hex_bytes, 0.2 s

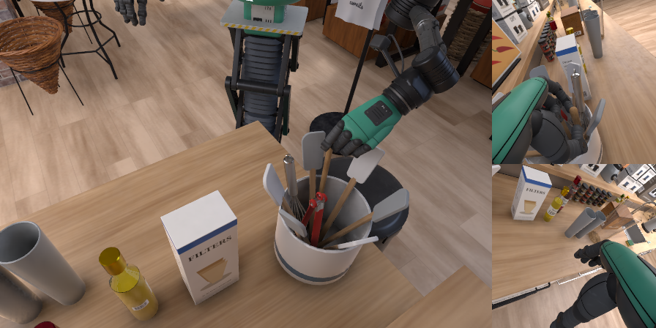R -210 328 740, 0 100 0, -24 0 -97, 96, tips 15 -12 123, 21 106 124, 4 106 125, -13 107 122, -28 104 102. L 175 480 463, -35 92 17, 72 15 68, 11, tips 18 -28 107, 18 -63 108, 7 -45 63, -10 -43 57, -22 -41 51. Camera 749, 0 76 65, 100 0 0

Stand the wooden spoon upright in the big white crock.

800800800800800800000800800800800800800800800800800800800800800800800800800800800800D137F38037F37FC7E97FA80080A8398018138377FB813838
